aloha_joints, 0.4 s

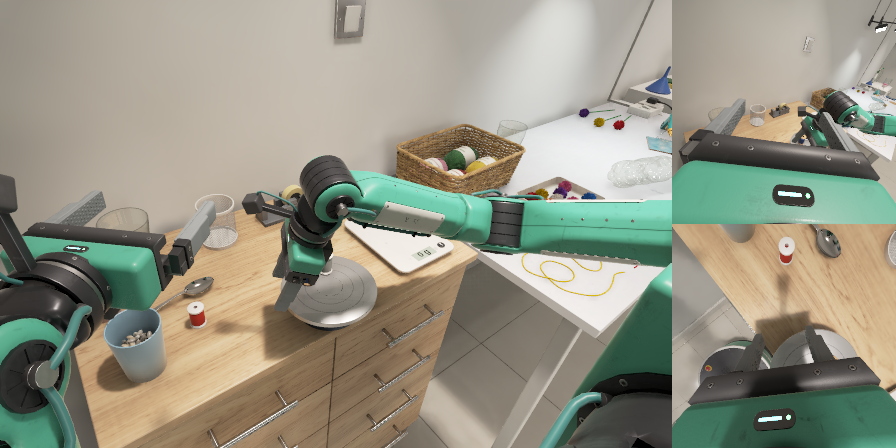R joints 61 0 -64 92 -130 95 12, 556 160 106, 22 27 -94, 89 -45 8, 61. L joints 15 35 28 131 -94 71 -15, 511 333 346, 74 -67 -7, -67 -74 1, 110. Torso joints 591. Camera 124 394 588, 64 -50 -58, -59 -81 5
[0.255, 0.605, 0.489, 2.279, -1.633, 1.232, -0.262, 1.00, 1.062, -0.002, -1.117, 1.610, -2.277, 1.664, 0.213, 0.55, 0.591]

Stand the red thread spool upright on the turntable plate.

[0.255, 0.605, 0.489, 2.280, -1.633, 1.232, -0.262, 1.00, 1.131, -0.159, -1.100, 1.267, -2.256, 1.525, 0.102, 0.56, 0.591]
